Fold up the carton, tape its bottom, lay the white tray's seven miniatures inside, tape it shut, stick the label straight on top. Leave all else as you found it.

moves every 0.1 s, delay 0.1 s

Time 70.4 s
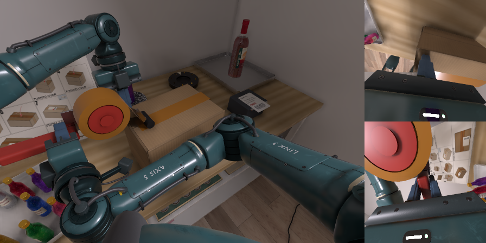C544 R432571316442500581491599494022e527575314 L460586350513597482581500559000e419541294 E485544

R490506494500500500500e489502494
R491506495500500500500e490502494
R491505494500500500500e491502494
R492505495500500500500e491502494
R492506495500500500500
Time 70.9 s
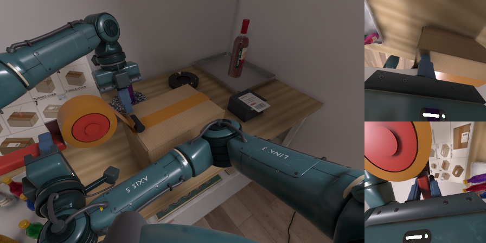C544 R426574312442500581496600498022e520575311 L461586350513597482581500559000e419541294 E485544

R491506495500500499500
R492506495
R494508496499500501500
R497510499
R500509502
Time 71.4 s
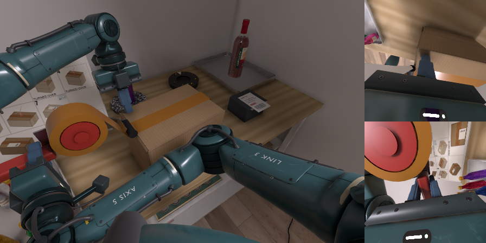C544 R422577308442500581499600499022e516576307 L461586350513597482581500559000e419540294 E485544

R502509503
R503508504
R504507505
R504505505
hold
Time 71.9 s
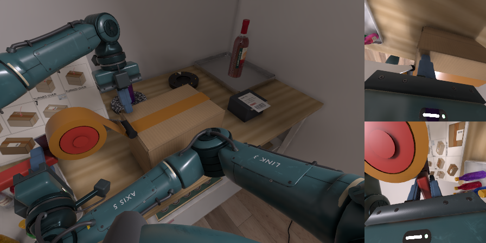C544 R422581308441500581501600501023e516577307 L461586350513597482581500559000e419541294 E485544

hold
hold
R500499502
R497496500
R497499500
R499503501
